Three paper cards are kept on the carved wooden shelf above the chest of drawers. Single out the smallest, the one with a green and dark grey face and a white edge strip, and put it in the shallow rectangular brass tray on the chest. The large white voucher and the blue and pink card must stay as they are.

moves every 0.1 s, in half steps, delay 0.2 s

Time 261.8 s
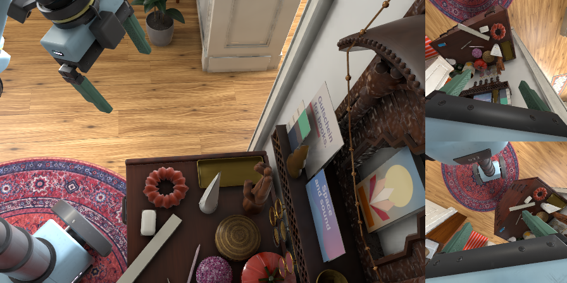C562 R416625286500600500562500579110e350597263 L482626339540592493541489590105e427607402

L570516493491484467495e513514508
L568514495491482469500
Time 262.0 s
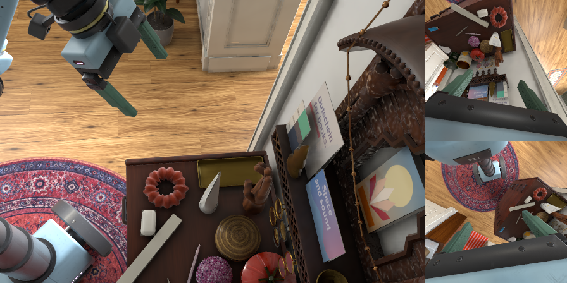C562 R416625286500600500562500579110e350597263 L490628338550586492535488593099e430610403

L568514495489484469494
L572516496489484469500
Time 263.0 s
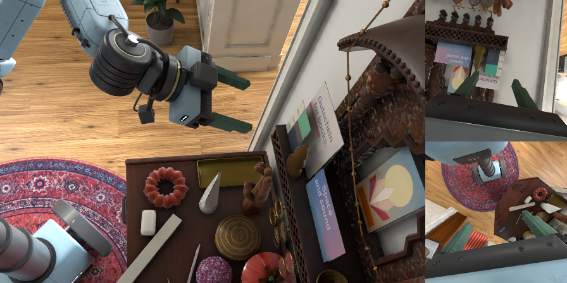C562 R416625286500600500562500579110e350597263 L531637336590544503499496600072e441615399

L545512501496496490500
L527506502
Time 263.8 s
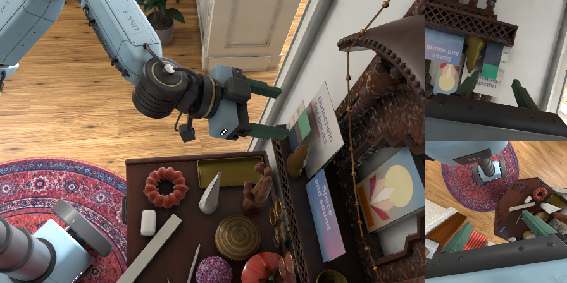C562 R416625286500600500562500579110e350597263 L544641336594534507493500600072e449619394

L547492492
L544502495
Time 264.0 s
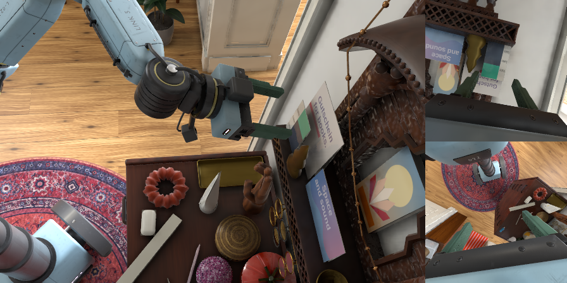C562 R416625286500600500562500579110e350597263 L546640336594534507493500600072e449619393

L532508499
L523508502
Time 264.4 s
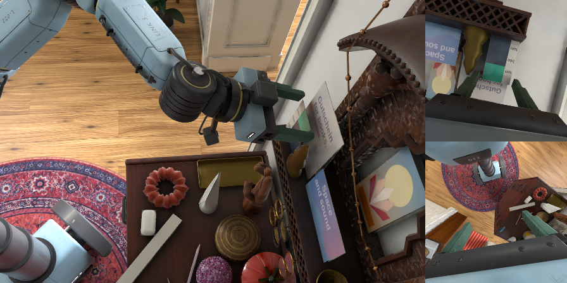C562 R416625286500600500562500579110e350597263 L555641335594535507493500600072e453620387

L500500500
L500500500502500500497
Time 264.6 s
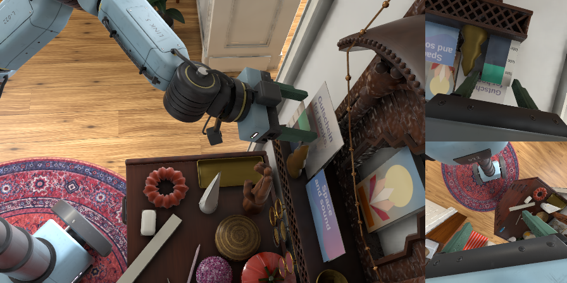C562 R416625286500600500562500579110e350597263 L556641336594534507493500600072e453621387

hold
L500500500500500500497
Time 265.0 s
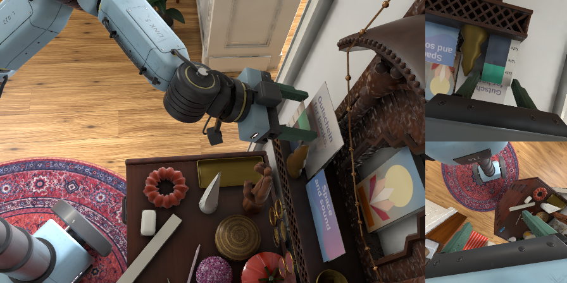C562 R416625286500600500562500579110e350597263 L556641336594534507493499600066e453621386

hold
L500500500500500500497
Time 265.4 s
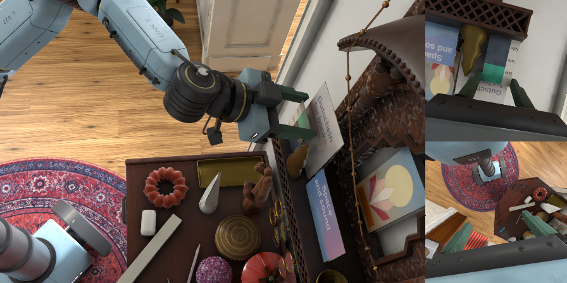C562 R416625286500600500562500579110e350597263 L556641336594534507493499600060e453621387

hold
hold
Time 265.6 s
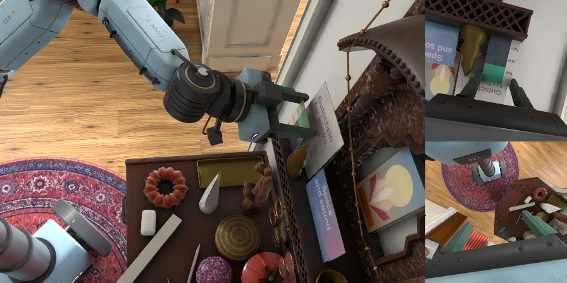C562 R416625286500600500562500579110e350597263 L556641336594534507493499600060e453621387

hold
L494494501
L484488501
L460486501
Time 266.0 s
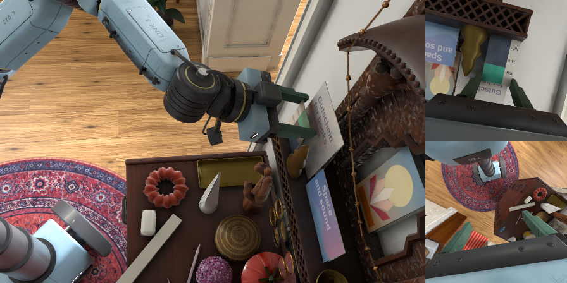C562 R416625286500600500562500579110e350597263 L556641336594534507493499600060e453621387

L439486500
L438490502
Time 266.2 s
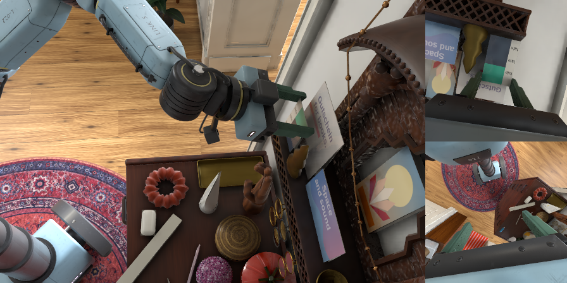C562 R416625286500600500562500579110e350597263 L553639336594534507493499600060e453620387

L448494502
L470498501
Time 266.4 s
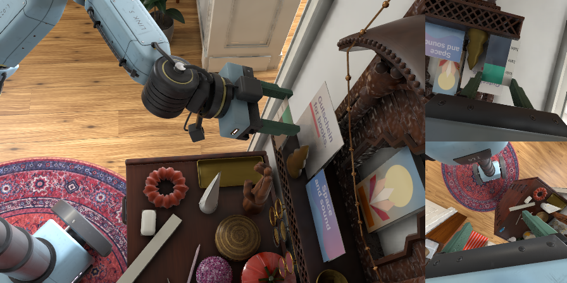C562 R416625286500600500562500579110e350597263 L546638335594534507493499600060e450619390

hold
hold
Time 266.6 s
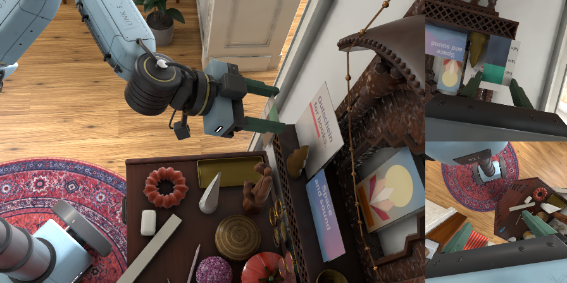C562 R416625286500600500562500579110e350597263 L541637336594534507493499600060e448618393

hold
L500502500
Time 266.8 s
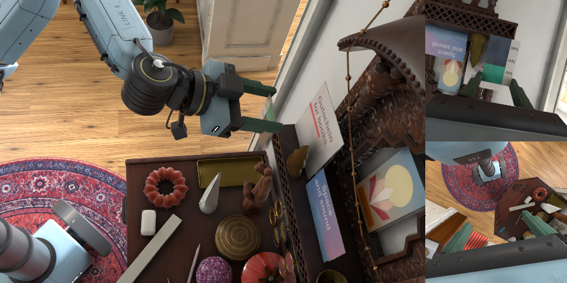C562 R416625286500600500562500579110e350597263 L541638336594534507493499600060e447618394

R500508500e500508500 L500508500e498506500
R500522500e500522500 L500522500e498520500
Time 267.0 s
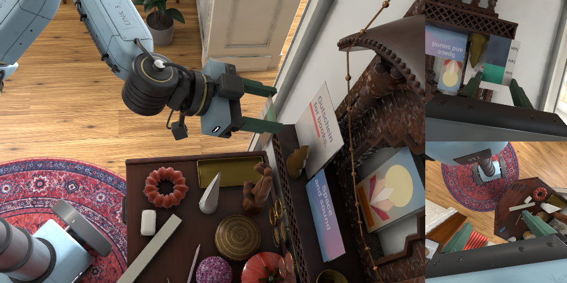C562 R416625286500600500562500579110e350597263 L541638336594534507493499600060e447618394

R500538500e500536498 L500538500e500536500
R500550500e497542496 L500550500e502544502
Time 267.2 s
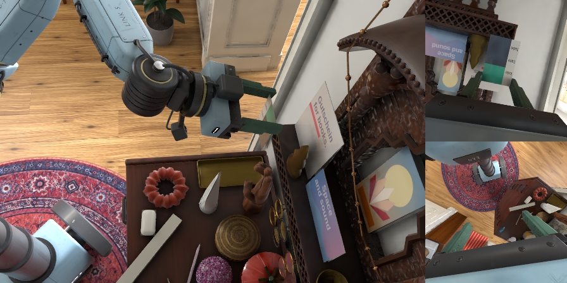C562 R416626286500600500562500579110e350597263 L541639336594534507493499600060e447618394

R500552500e497542496 L500552500e502546502
R500546500e498542498 L500548500e500544502
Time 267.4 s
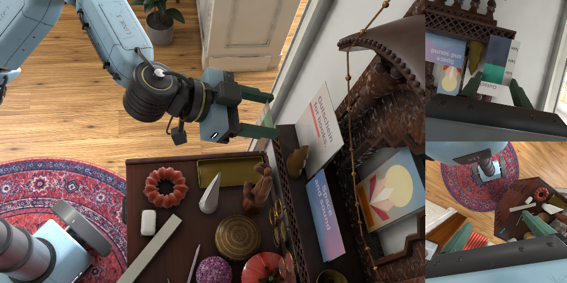C562 R416631286500600500562500579110e350601263 L541644336594534507493499600060e447622394

R500540500e500542500 L500542500e500542500
R500540500e500542500 L500540500e500540500
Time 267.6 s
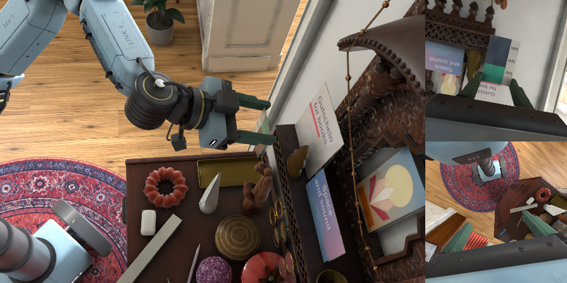C562 R416637286500600500562500579110e350606262 L541650336594534507493499600060e448627394

R500542500e500542500 L500538500e498540500
R500542500e500542500 L500540500e500542500
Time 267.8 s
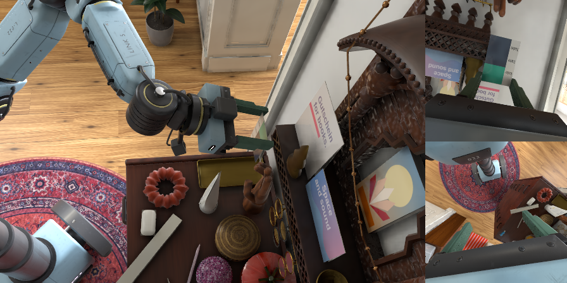C562 R416641286500600500562500579110e350610262 L541654336594534507493499600060e448632394

R500540500e500542502 L500540500e500542500
R500530500e503542506 L500532500e498538500
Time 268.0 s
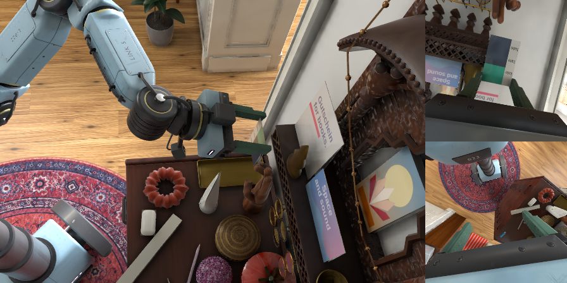C562 R416646286500600500562500579110e350615262 L541658336594534507493499600060e447636394

R500516500e503530506 L500516500e496526499
hold
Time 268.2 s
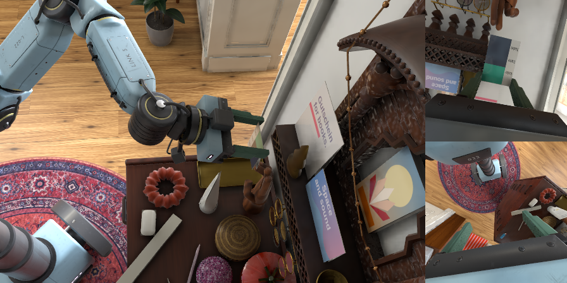C562 R416650286500600500562500579110e350619262 L541663336594534507493499600060e448641394

hold
hold
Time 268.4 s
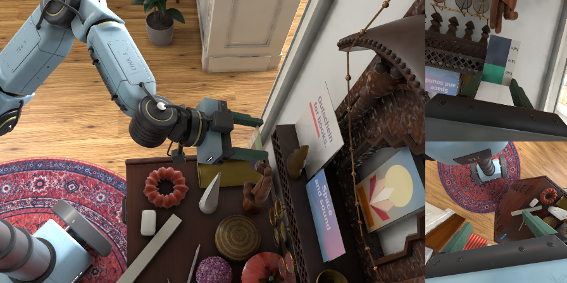C562 R416651286500600500562500579110e350623263 L541664336594534507493499600060e447644394

hold
L498512514498500511500
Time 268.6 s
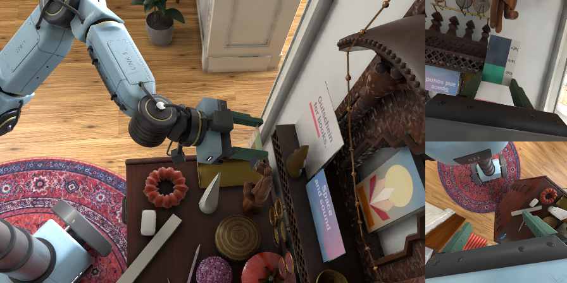C562 R416651286500600500562500579110e350623263 L541664336594534507493499600060e447644394

L495520531495500521500
L491526546494500527500
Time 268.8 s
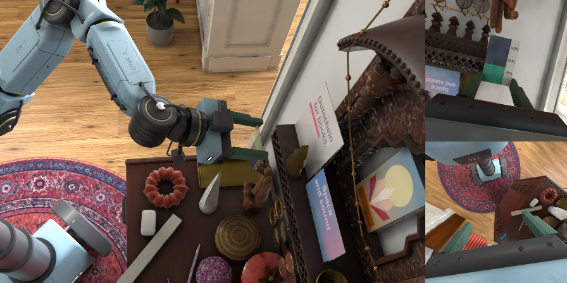C562 R416651286500600500562500579110e350623263 L541664336593535507493499600060e447644394

L490532550493500534500
L492536550492500536500
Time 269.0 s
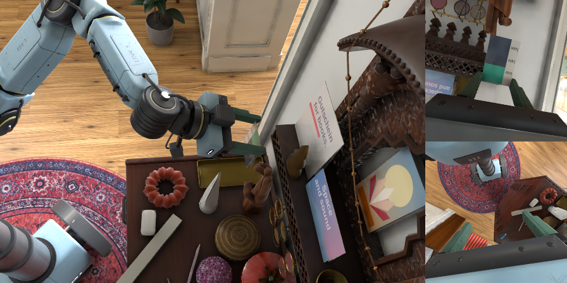C562 R416651286500600500562500579110e350623263 L540666340590543506493501600060e447645396

L492538548492500536500
L491540546494500535500
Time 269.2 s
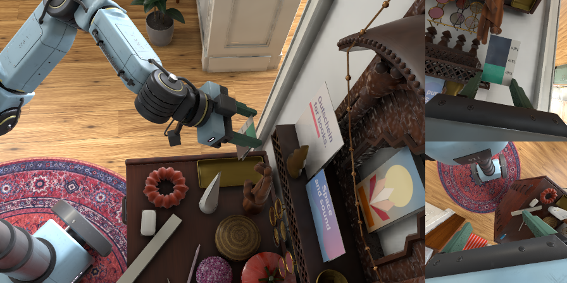C562 R416651286500600500562500579110e350623263 L539670346583555505493503600060e446647400

L493542544494502535500
L495546541492502536500
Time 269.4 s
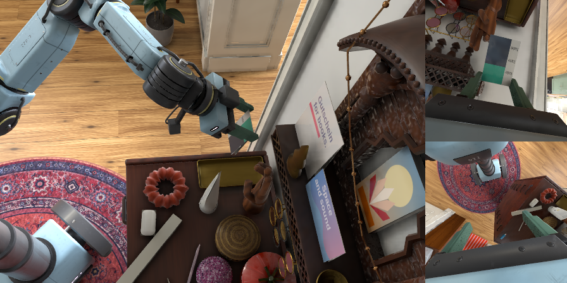C562 R416651286500600500562500579110e350623263 L538674351575566503492505600060e447650404

L496552539492500536500
L499556533494500535500
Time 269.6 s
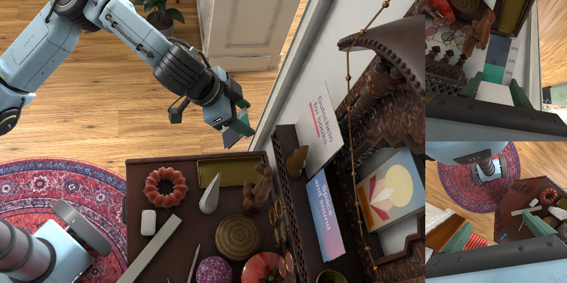C562 R416651286500600500562500579110e350623263 L537679355566575500492507599060e448652405

L502562526494502535500
L507572517492502536500
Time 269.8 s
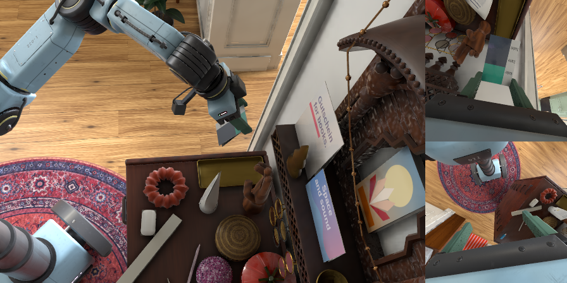C562 R416651286500600500562500579110e350623263 L536685359555583497491509599060e449655407

L511582508491502534500
L514592502493504534500
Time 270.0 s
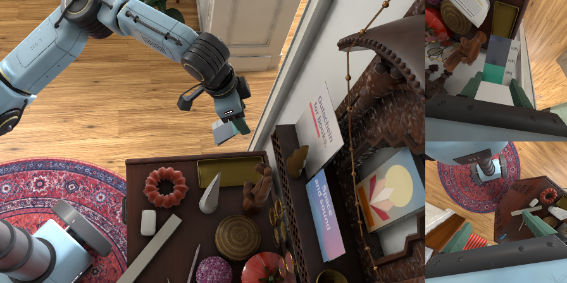C562 R416651286500600500562500579110e350623263 L537692362544590495491510599060e451658406

L514596498493506534500
L511596494493506534500
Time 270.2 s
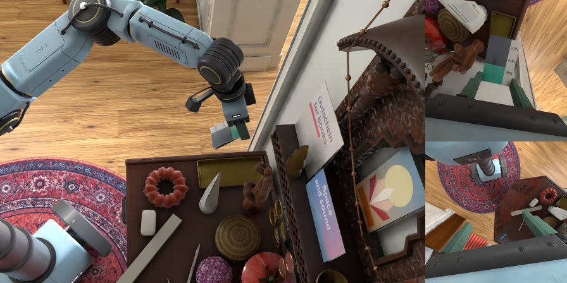C562 R416651286500600500562500579110e350623263 L538701363532594491490512599060e455660403

L507592495493506534500
L503584495495506531500
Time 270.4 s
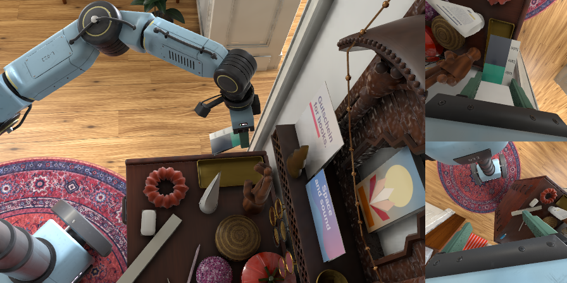C562 R416651286500600500562500579110e350623263 L539712362519598488491514599060e459664399

L501570496496506525500
L500552498497504519500
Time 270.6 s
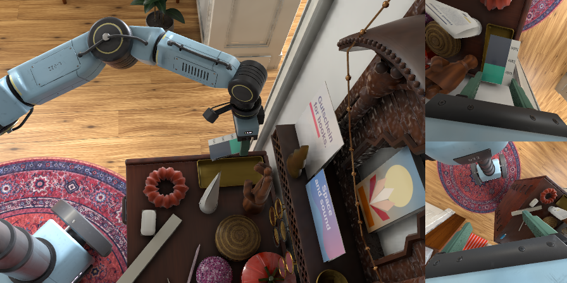C562 R416651286500600500562500579110e350623263 L540722362506599486491515598060e464668393

L498536498498502512500
L498520498499502506500
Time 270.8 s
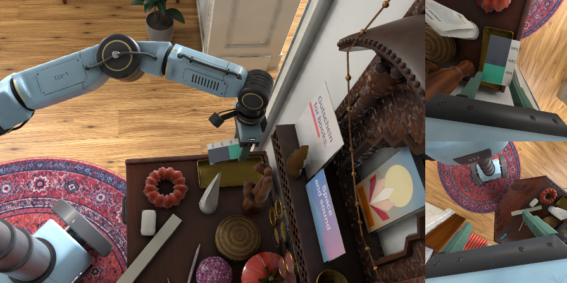C562 R416651286500600500562500579110e350623263 L540729362497599484492516598060e468673387

hold
hold
